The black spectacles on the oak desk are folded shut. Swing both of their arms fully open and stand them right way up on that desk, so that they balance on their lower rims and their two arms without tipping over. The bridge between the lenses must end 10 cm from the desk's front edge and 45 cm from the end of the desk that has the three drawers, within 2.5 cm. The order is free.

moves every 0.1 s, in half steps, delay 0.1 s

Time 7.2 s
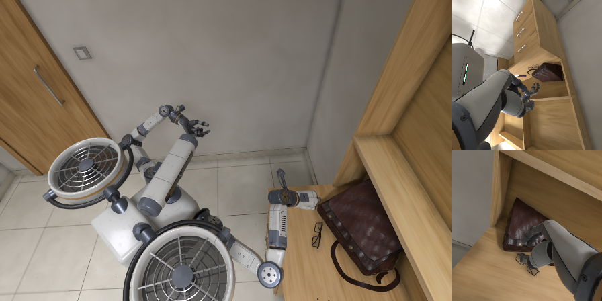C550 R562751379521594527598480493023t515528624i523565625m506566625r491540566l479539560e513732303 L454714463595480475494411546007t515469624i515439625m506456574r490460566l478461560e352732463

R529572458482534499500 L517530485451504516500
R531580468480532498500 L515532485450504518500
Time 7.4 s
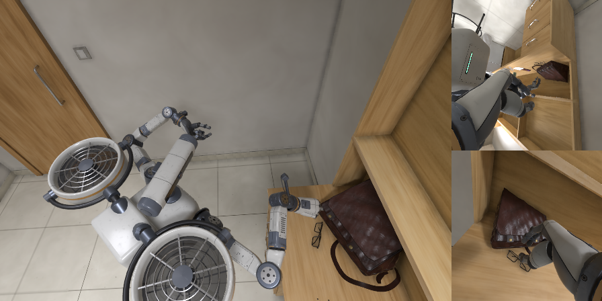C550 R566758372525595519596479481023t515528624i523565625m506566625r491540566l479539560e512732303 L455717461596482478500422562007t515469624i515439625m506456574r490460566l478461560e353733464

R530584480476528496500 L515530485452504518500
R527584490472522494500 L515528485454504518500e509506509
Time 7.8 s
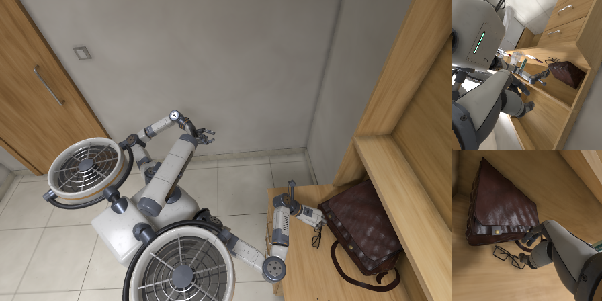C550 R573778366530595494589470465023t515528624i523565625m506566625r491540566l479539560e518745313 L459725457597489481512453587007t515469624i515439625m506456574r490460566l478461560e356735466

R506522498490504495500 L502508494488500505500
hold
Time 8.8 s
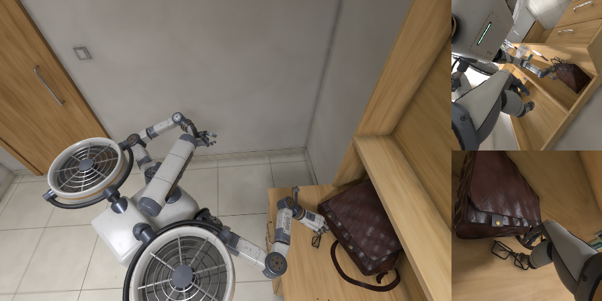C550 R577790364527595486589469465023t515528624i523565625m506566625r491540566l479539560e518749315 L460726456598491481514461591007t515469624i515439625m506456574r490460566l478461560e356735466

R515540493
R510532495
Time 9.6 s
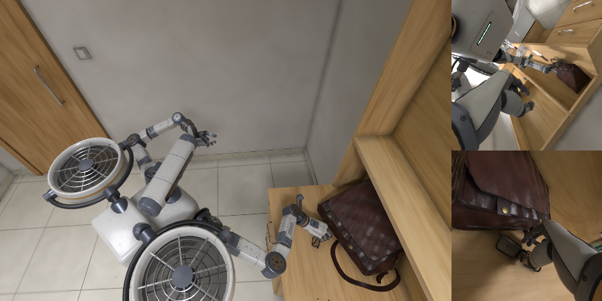C550 R582803361525596485589471466023t515528624i523565625m506566625r491540566l479539560e517752316 L460726456598491481514461591007t515469624i515439625m506456574r490460566l478461560e356735466

Rt500499500
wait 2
Rt500504500i500496500m500495500
hold
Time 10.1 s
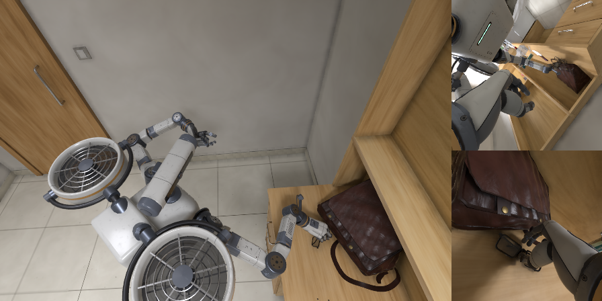C550 R581803361525596485589471466022t515529624i523565625m506566625r491540566l479539560e517752316 L460726456598491481514461591007t515469624i515439625m506456574r490460566l478461560e356735466

Ri500495500m500495500
Rt500503500i500495500m500495500
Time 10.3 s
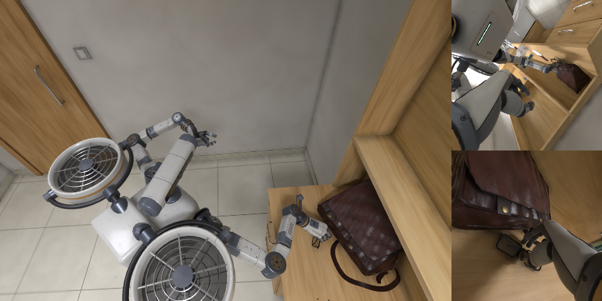C550 R581803361525596485589471466015t515532624i523562625m506562625r491540566l479539560e517752316 L460726456598491481514461591007t515469624i515439625m506456574r490460566l478461560e356735466

Rt500503500i500495500m500495500
Rt500503500i500495500m500495500
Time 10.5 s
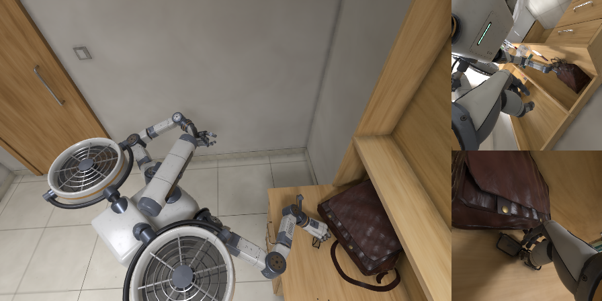C550 R582803361525596485589471466010t515534624i523558625m506558625r491540566l479539560e517752316 L460726456598491481514461591007t515469624i515439625m506456574r490460566l478461560e356735466

Rt500503500i500495500m500495500
Rt500504500i500495500m500495500
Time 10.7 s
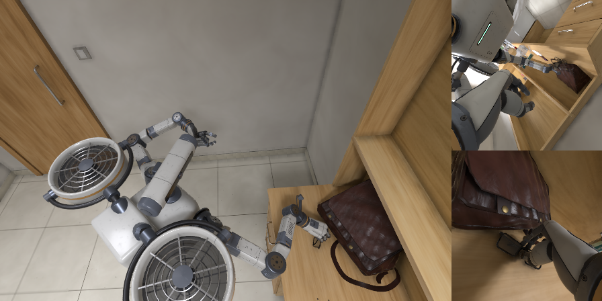C550 R582803361525596485589471466005t515535624i524555626m506555626r491540566l479539560e517752316 L460726456598491481514461591007t515469624i515439625m506456574r490460566l478461560e356735466

Ri500495500m500495500
Rt500502499i500498499m500499499l500500499
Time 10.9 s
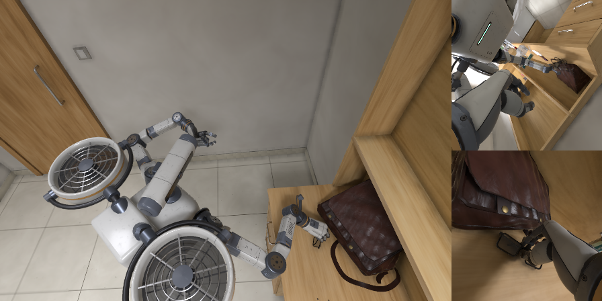C550 R582803361525596485589471466003t515536624i524554626m506553626r491540566l479539560e517752316 L460726456598491481514461591007t515469624i515439625m506456574r490460566l478461560e356735466

Rt500506498i499497498m500497498r499500498l500500498
Rt501511496i498496497m500496496r499500497l500500497
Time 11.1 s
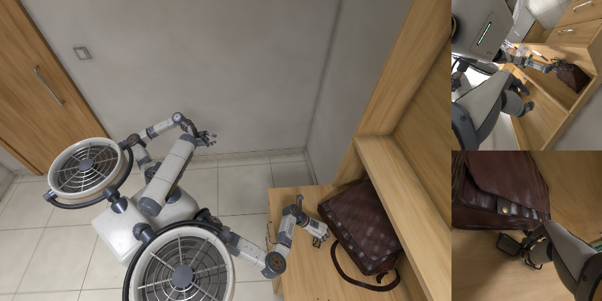C550 R582803361525596485589471466001t515537624i524552625m506553625r490540566l479539559e517752316 L460726456598491481514461591007t515469624i515439625m506456574r490460566l478461560e356735466

R500498500t501509497m500496497r500500497
R500492500t500509498i499496499m499495498r500500497l501500497
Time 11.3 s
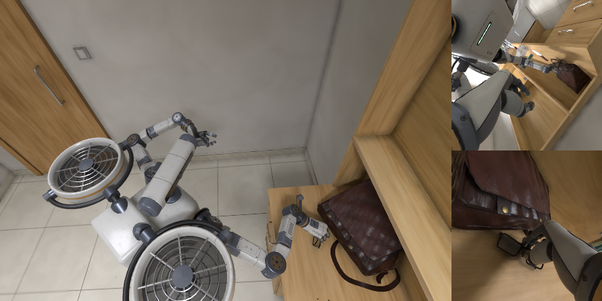C550 R582803361525596485589471466000t516540623i523552624m506552624r490540563l479539557e517752316 L460726456598491481514461591007t515469624i515439625m506456574r490460566l478461560e356735466

R500482500t500507498r500500497
R498468502r500500497l501501498
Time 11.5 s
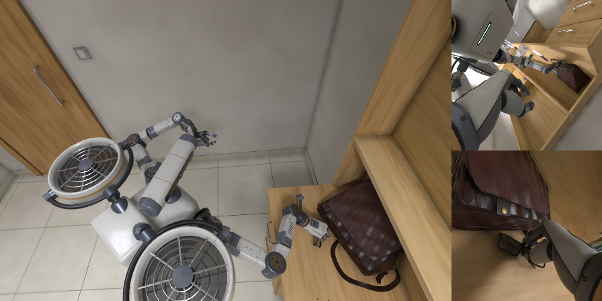C550 R581801361525596485589471466000t515542623i523551625m506550624r490540562l479539556e518752316 L460726456598491481514461591007t515469624i515439625m506456574r490460566l478461560e356735466

R494452506t501506498i499495499m500497499r500500497l500500498
R489436507l500500498
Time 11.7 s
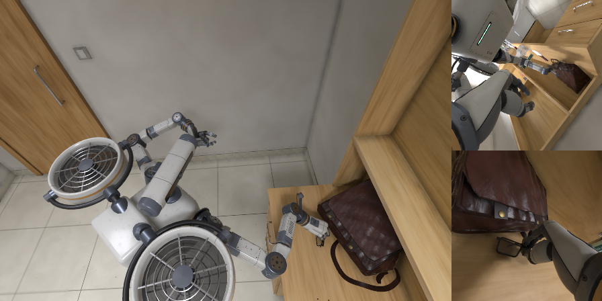C550 R581796362525596485589471466000t516542623i523550625m506550624r490540560l479540554e518750316 L460726456598491481514461591007t515469624i515439625m506456574r490460566l478461560e356735466

R487436507t501506498m500497499r500501497l500500498
R489448507t501507497m500496498l500501498
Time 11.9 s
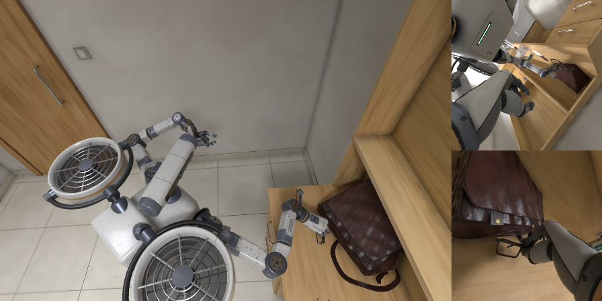C550 R580790362525596485589471466000t516542623i523550625m506549624r490540559l479540553e518749315 L460726456598491481514461591007t515469624i515439625m506456574r490460566l478461560e356735466

R494468504i500496498
Rr500501499l500501499
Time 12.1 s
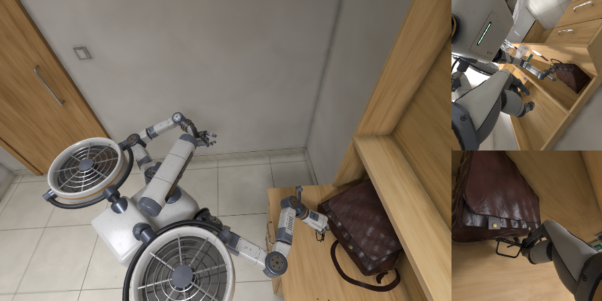C550 R579785363525596485589471466000t516542623i523550625m506549624r490541557l479540552e518747315 L460726456598491481514461591007t515469624i515439625m506456574r490460566l478461560e356735466

R498498500t500506498m500498499l500501499
R500500500t500502500i499499500m500499500r499502499
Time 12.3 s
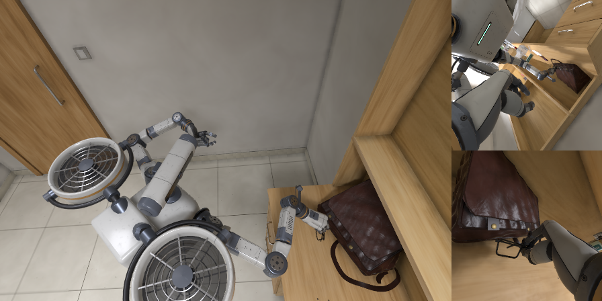C550 R579785363525596485589471466000t516542623i524549625m506549624r490541557l478541551e518747315 L460726456598491481514461591007t515469624i515439625m506456574r490460566l478461560e356735466

Rt500501500r499501501l500500501
hold
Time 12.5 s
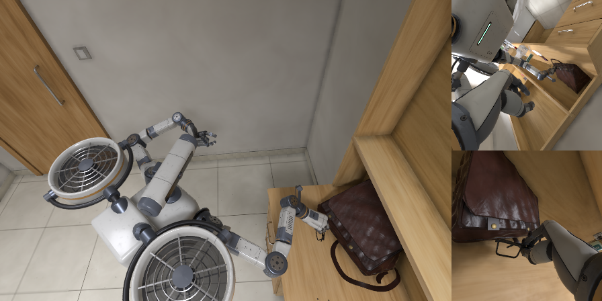C550 R578785363525596485589471466000t516541623i523550625m506549624r490542557l478541551e519747315 L460726456598491481514461591007t515469624i515439625m506456574r490460566l478461560e356735466

Ri500498499r500500502l501499502
R496498504498494500500t500503499 L502502498496502502500
